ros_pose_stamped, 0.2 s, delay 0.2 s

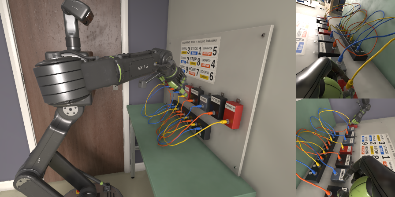R 481 -284 327, 70 -4 -72, 15 98 9, 12, tips 15 28 124, 15 65 125, 6 44 74, -10 40 66, -22 39 60. L 632 385 230, 58 0 -81, 1 100 0, 7, tips 19 -32 124, 17 -63 125, 7 -45 63, -10 -43 56, -22 -42 51. Base. Camera 176 -890 497, 23 93 -29, 97 -24 2
right_pose: {position: {x: 0.4811, y: -0.2838, z: 0.3268}, orientation: {x: 0.087, y: 0.922, z: 0.015, w: 0.377}}
right_gripper: {position: 0.0118}
right_thumb: {thumb_x: 0.0148, thumb_y: 0.0278, thumb_z: 0.1240}
right_index: {index_x: 0.0150, index_y: 0.0654, index_z: 0.1254}
right_middle: {middle_x: 0.0064, middle_y: 0.0438, middle_z: 0.0739}
right_ring: {ring_x: -0.0102, ring_y: 0.0404, ring_z: 0.0658}
right_little: {little_x: -0.0215, little_y: 0.0386, little_z: 0.0598}
left_pose: {position: {x: 0.6316, y: 0.3849, z: 0.2298}, orientation: {x: 0.006, y: 0.952, z: 0.001, w: 0.305}}
left_gripper: {position: 0.0065}
left_thumb: {thumb_x: 0.0191, thumb_y: -0.0324, thumb_z: 0.1236}
left_index: {index_x: 0.0168, index_y: -0.0633, index_z: 0.1249}
left_middle: {middle_x: 0.0069, middle_y: -0.0446, middle_z: 0.0630}
left_ring: {ring_x: -0.0102, ring_y: -0.0429, ring_z: 0.0564}
left_little: {little_x: -0.0216, little_y: -0.0417, little_z: 0.0511}
base: {forward: 0.0000, left: 0.0000, turn_left: 0.000}

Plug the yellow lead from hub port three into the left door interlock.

right_pose: {position: {x: 0.4813, y: -0.2836, z: 0.3268}, orientation: {x: 0.087, y: 0.922, z: 0.016, w: 0.377}}
right_gripper: {position: 0.0119}
right_thumb: {thumb_x: 0.0151, thumb_y: 0.0276, thumb_z: 0.1242}
right_index: {index_x: 0.0148, index_y: 0.0651, index_z: 0.1254}
right_middle: {middle_x: 0.0063, middle_y: 0.0438, middle_z: 0.0735}
right_ring: {ring_x: -0.0102, ring_y: 0.0401, ring_z: 0.0658}
right_little: {little_x: -0.0212, little_y: 0.0385, little_z: 0.0598}
left_pose: {position: {x: 0.6035, y: 0.3854, z: 0.2412}, orientation: {x: 0.005, y: 0.953, z: 0.001, w: 0.302}}
left_gripper: {position: 0.0087}
left_thumb: {thumb_x: 0.0161, thumb_y: -0.0292, thumb_z: 0.1236}
left_index: {index_x: 0.0158, index_y: -0.0643, index_z: 0.1249}
left_middle: {middle_x: 0.0069, middle_y: -0.0426, middle_z: 0.0702}
left_ring: {ring_x: -0.0102, ring_y: -0.0419, ring_z: 0.0604}
left_little: {little_x: -0.0218, little_y: -0.0407, little_z: 0.0542}
base: {forward: 0.0002, left: 0.0000, turn_left: 0.000}
